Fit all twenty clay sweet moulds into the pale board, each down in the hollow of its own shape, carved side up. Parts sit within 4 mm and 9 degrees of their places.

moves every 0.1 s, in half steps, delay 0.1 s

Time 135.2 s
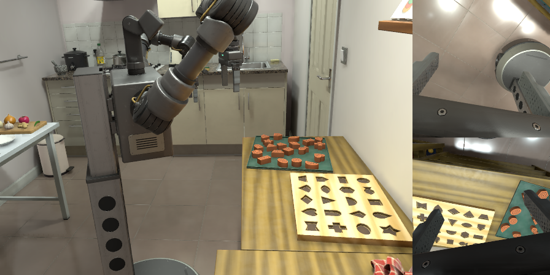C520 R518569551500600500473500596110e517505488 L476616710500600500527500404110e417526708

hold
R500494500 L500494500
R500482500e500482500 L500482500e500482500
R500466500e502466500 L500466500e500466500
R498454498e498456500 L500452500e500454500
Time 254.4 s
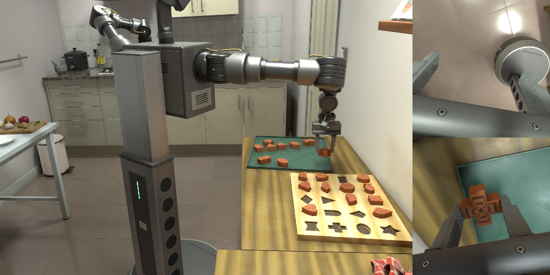C520 R618651588500600500402500519049e599558536 L411594753500600500576500435110e363504719

R476498395
R476498395
R475500395
R475500395
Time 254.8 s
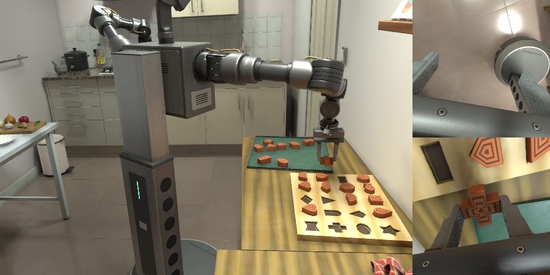C520 R612651565500600500402500519049e589556516 L411594753500600500576500435110e363504719

R477500394e433498424 Le502500501
R476500395e431498430
R476500397500498500500e429498438
R475500393e428494442
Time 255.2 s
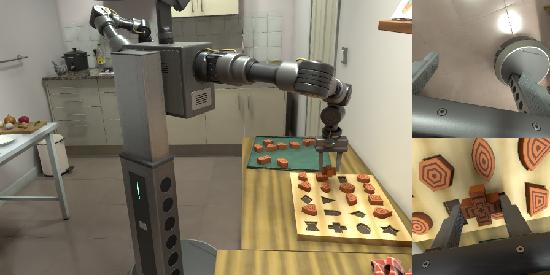C520 R607651543500600500402500519049e574555499 L411594753500600500576500435110e363504719

R476498395e429492449
R476498395e432488457
R476498397e434492462
R476500397
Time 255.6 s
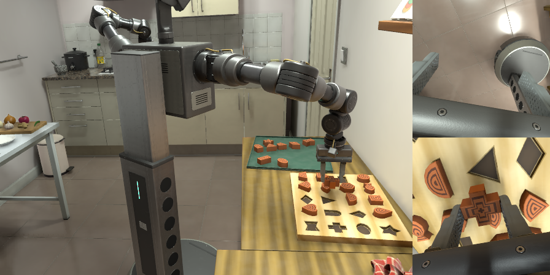C520 R602651520500600500402500518049e558553488 L411594753500600500576500435110e363504719

R476500395
R476500395
R477502394
R476504397e463494486
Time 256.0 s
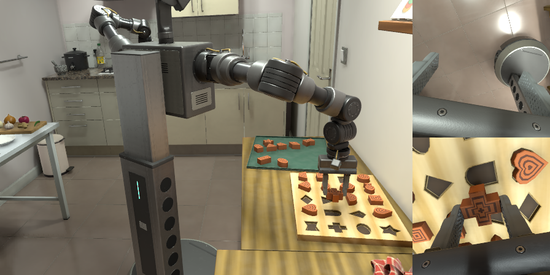C520 R597651498500600500402500518049e546551482 L411594753500600500576500435110e363504719

R479506410498498499500e475502493
R483510429e485502495
R490514449e494510499
R495516472e500508500
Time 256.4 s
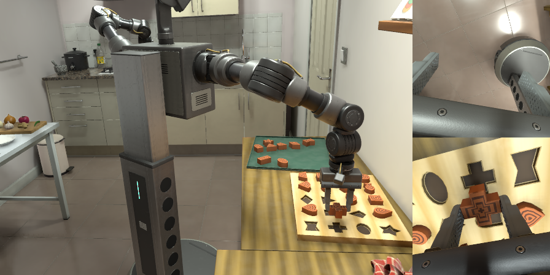C520 R593652478500600500401500517049e540550480 L411594753500600500576500435110e363505719

R499512488500500500500
hold
hold
hold
